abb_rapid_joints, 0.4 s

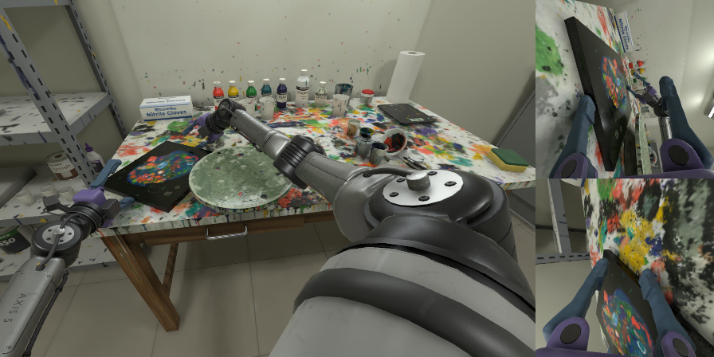R joints 58 38 -24 38 -104 51 48, 749 -511 798, 77 24 -59, -58 -11 -81, 49. L joints 53 -15 -48 43 -92 14 30, 669 -221 825, 57 -82 -10, 5 -9 99, 100. Torso joints 100. Camera 91 -70 1202, 47 -64 -62, -81 -59 0
T_ROB_R: MoveAbsJ [58.4,38.1,-24.2,37.9,-104.0,51.2,47.8], vmax, fine, tool0;
T_ROB_R: g_MoveTo 49.5;
T_ROB_L: MoveAbsJ [52.8,-14.9,-48.0,43.5,-91.9,14.1,30.3], vmax, fine, tool0;
T_ROB_L: g_MoveTo 100.0;
Set_torso [99.7];

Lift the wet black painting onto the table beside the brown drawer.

T_ROB_R: MoveAbsJ [63.1,36.4,-23.7,28.5,-102.5,51.8,40.8], vmax, fine, tool0;
T_ROB_R: g_MoveTo 49.6;
T_ROB_L: MoveAbsJ [51.6,-10.4,-51.2,50.0,-97.7,13.6,40.0], vmax, fine, tool0;
